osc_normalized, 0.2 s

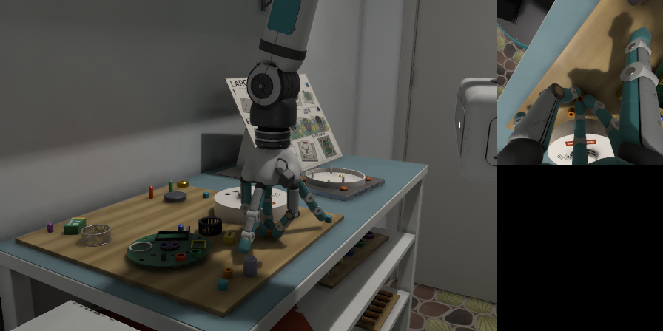R 444 -63 27, 0 0 -100, 93 -36 0, 9, tips 0 -12 146, 103 -33 138, 8 10 146, -7 10 146, -104 -34 137. Base. Camera 187 655 326, 38 -90 -23, -92 -39 0

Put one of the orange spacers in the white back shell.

[0.000, -0.027, 0.099, -0.001, 0.002, -0.028, 1.00, 0.000, 0.000, 0.000, -0.014, 0.008, 0.013, 0.000, 0.000, 0.000, 0.000, 0.000, 0.000, 0.012, 0.008, 0.006, 0.000, 0.000, 0.000]
